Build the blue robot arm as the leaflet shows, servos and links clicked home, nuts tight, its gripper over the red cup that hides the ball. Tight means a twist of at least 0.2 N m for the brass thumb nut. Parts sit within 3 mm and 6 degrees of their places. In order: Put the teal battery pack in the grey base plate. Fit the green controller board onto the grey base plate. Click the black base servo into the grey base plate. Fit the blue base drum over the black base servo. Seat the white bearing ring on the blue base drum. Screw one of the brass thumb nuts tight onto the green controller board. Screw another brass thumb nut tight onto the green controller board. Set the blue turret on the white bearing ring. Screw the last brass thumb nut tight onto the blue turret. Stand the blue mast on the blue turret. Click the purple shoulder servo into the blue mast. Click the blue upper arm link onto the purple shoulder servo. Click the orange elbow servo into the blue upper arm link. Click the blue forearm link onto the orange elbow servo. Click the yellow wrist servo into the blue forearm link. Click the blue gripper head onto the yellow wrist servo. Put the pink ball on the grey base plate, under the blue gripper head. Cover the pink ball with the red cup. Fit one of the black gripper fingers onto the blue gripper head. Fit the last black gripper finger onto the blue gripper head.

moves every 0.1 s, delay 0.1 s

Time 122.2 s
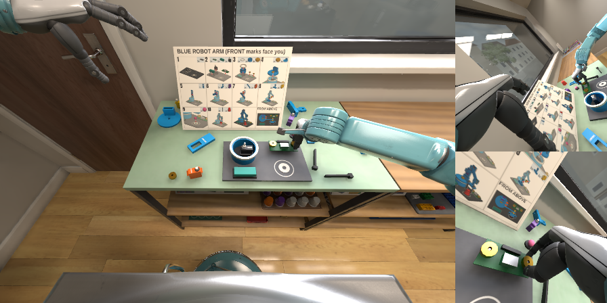C554 R562609339501600504543496590007t507531623i517562625m507545563e613560277 L443536338543587525425550457096t515517621i521390622m504389623e375546265

R500500500500516500500
R500500500500511499500t519535484
hold
Rt520535483
hold
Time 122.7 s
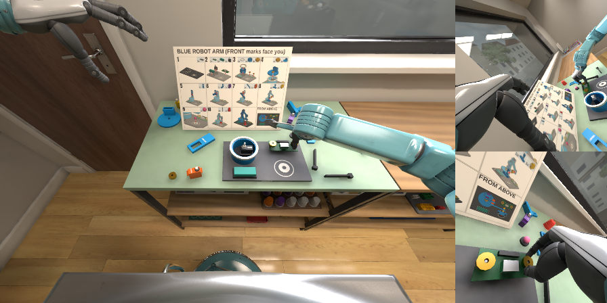C554 R562609339502600503558496581007t507531623i517561625m507545563e610562280 L443536338543587525425550457096t515517621i521390622m504389623e375546265

Rt515528490i503476489
Rt506510498i500491497
Rt500499500i501500500
R501500499i502501500
R501500499500500500500t501499500i501501500
